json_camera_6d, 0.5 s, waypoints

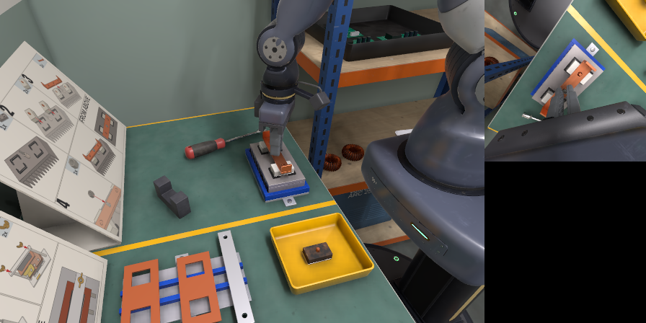R 74 -31 653, 3 77 64, -33 61 -72, 9. Base. Camera 471, -3 -77 -64
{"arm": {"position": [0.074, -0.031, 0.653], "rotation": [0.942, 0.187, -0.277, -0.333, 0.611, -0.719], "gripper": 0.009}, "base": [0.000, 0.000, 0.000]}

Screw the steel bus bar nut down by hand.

{"arm": {"position": [0.074, -0.031, 0.653], "rotation": [0.167, 0.618, -0.769, -0.985, 0.132, -0.107], "gripper": 0.000}, "base": [0.000, 0.000, 0.000]}
